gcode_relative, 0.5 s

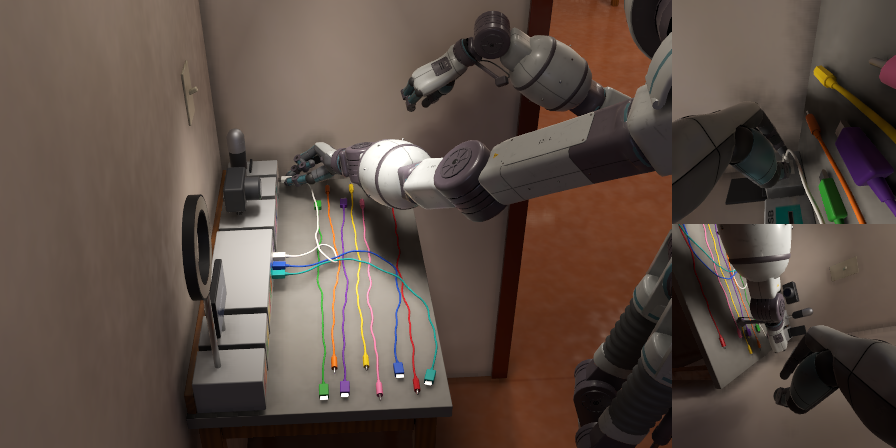R 520 -458 228, 33 -49 -81, 82 57 0, 7, tips 21 39 153, 24 77 155, 9 54 93. L 828 -372 43, 85 12 -52, -24 96 -17, 1, tips 17 -43 152, 24 -75 155, 9 -55 78. Base. Camera 326 1274 1084, 19 -80 -57, -98 -21 -4

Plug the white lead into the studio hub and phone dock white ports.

T1 G91 G1 X0.0 Y0.0 Z0.0 A0.0 B0.0 C0.0 S6.6
T2 G91 G1 X3.2 Y-0.6 Z-1.0 A-1.4 B-0.4 C-0.1 S0.0
